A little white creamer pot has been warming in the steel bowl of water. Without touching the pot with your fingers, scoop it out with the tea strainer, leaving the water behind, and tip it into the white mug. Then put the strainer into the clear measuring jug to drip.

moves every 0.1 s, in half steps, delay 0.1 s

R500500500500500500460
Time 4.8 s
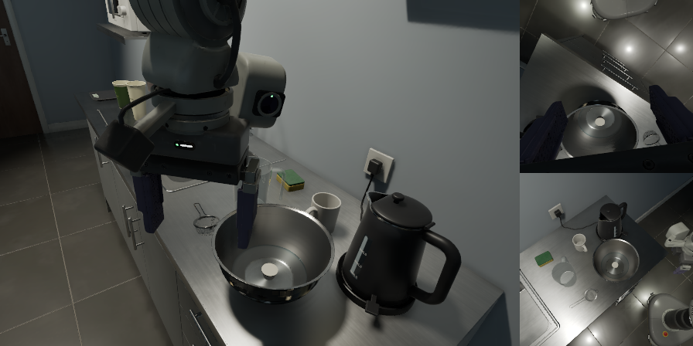C529 R485559316500600500401500516094e437459260

R499504508502500500460
R496510522504502500460
R493522551506502497460
R487538583510504497460
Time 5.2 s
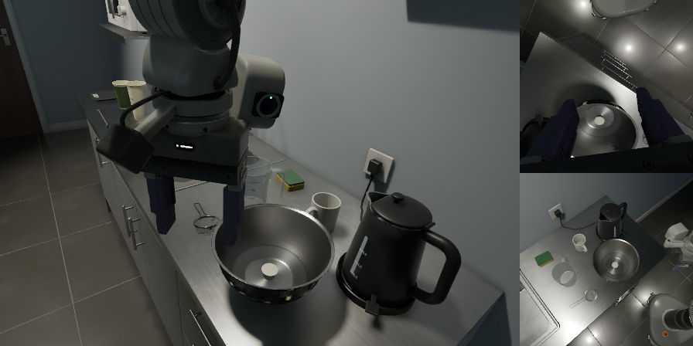C529 R484561319500600501401500517048e438459262

R484554618516506495460
R481564642520508494473
R478570655522508494500
R474574661524508494500
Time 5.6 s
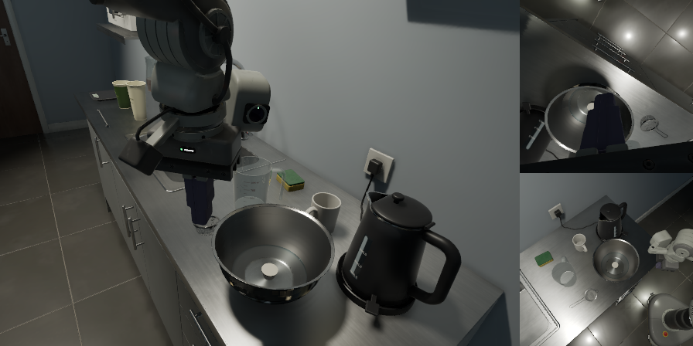C529 R482569338503600509402501520000e444463274

R475576665524508494500
R475576665526508494500
R475574667525508492500
R475574665525508492500
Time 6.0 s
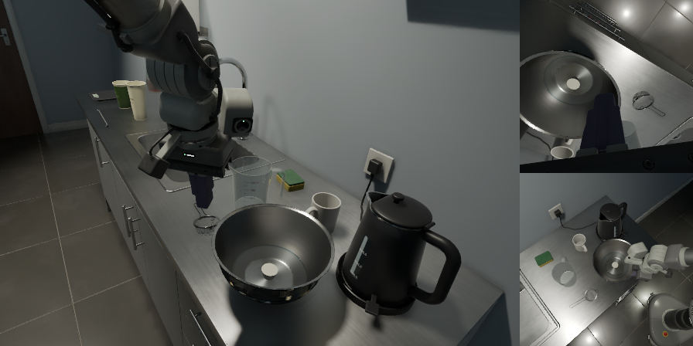C529 R479581364507598520403502524000e448471291

R475574665525508492500
R475574665526508494500
R477574665526510494500
R475574665526510494500
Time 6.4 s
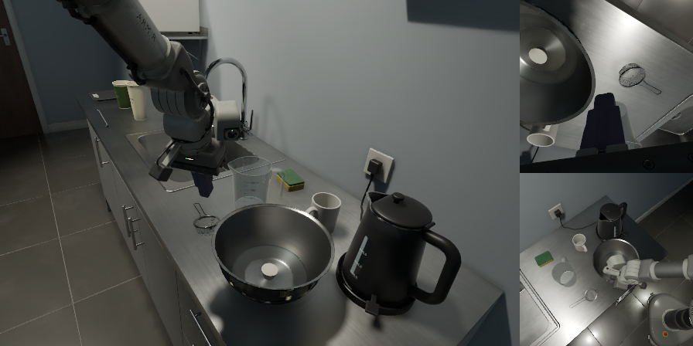C529 R475593389511594531404502529000e447483309

R476574663523508492500
R476576659523508492500
R481578650523508492500
R484582640523508492500
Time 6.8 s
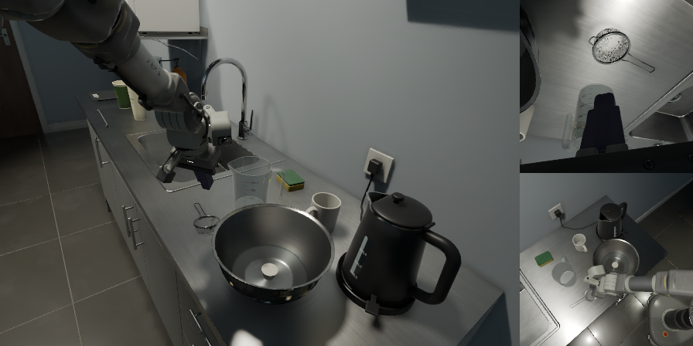C529 R472604414516590541406501534000e443501325

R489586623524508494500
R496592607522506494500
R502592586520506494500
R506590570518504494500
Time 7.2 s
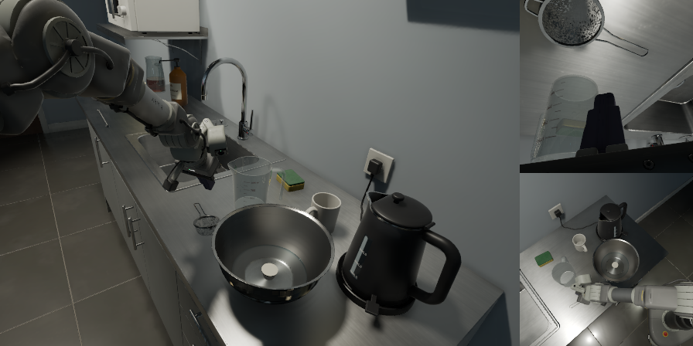C529 R471618431520585549407501538000e439521335

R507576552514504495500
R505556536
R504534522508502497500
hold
